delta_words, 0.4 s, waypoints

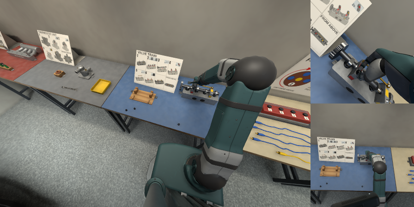R 317 646 575, 0 100 0, 23 0 97, 0, tips 10 35 124, 18 57 125, 6 44 70. Base. Camera 780, 0 84 54, 100 0 0

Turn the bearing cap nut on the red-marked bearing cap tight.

R right 1 near 1 tipaway 0 open 6t507496500i498506500m500500499 B500500500
